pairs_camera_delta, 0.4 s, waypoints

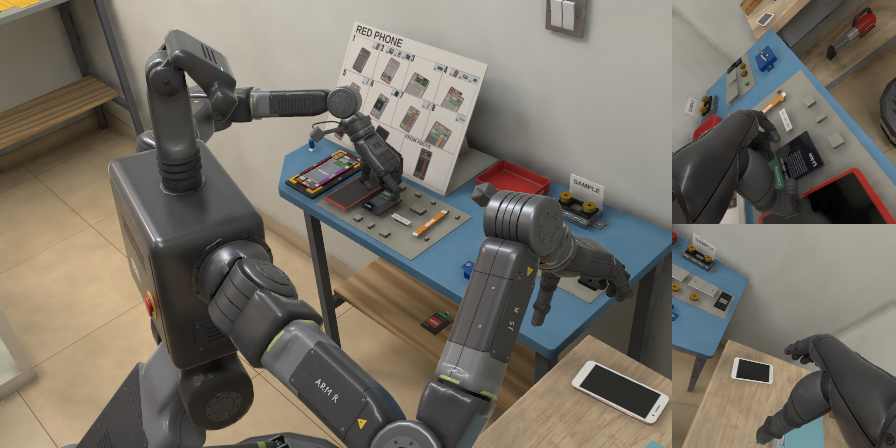R 326 106 1033, 12 79 60, 88 -36 30, 96, tips 15 -12 123, 21 106 124, 4 106 125, -13 107 122, -28 104 102. L 100 -63 1663, 12 79 61, -66 -39 64, 34, tips 15 -13 110, 15 -80 111, 6 -44 74, -10 -40 66, -21 -39 60. Base. Camera 993, -12 -79 -60

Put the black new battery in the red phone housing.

R: position x=+0 y=+0 z=+0 rotation rx=-0.1 ry=+0.0 rz=+0.0 | L: position x=-1 y=+18 z=+7 rotation rx=-0.4 ry=+1.0 rz=+0.0 grip=-1 thumb thumb_x=+0 thumb_y=+0 thumb_z=+0 index index_x=+0 index_y=+0 index_z=+0 middle middle_x=+0 middle_y=+0 middle_z=+0 ring ring_x=+0 ring_y=+0 ring_z=+0 little little_x=+0 little_y=+0 little_z=-1 | base forward=+0 left=+0 turn_left=+0.0
